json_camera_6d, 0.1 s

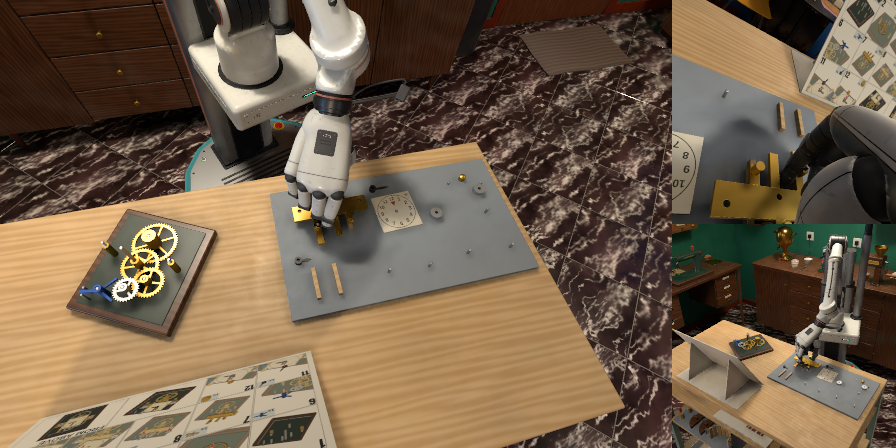R -10 -36 735, -5 49 87, -20 85 -49, 28, tips 22 32 177, 22 101 178, 9 62 106, -14 57 94, -31 56 85. Base. Camera 661, 5 -49 -87
{"arm": {"position": [-0.010, -0.036, 0.735], "rotation": [0.979, 0.194, -0.056, -0.196, 0.848, -0.492], "gripper": 0.028, "thumb": [0.022, 0.032, 0.177], "index": [0.022, 0.101, 0.178], "middle": [0.009, 0.062, 0.106], "ring": [-0.014, 0.057, 0.094], "little": [-0.031, 0.056, 0.085]}, "base": [0.000, 0.000, 0.000]}

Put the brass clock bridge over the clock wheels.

{"arm": {"position": [-0.011, -0.035, 0.736], "rotation": [0.979, 0.193, -0.056, -0.196, 0.848, -0.493], "gripper": 0.023, "thumb": [0.021, 0.036, 0.177], "index": [0.022, 0.098, 0.178], "middle": [0.008, 0.062, 0.105], "ring": [-0.015, 0.057, 0.094], "little": [-0.030, 0.055, 0.085]}, "base": [0.000, 0.000, 0.000]}
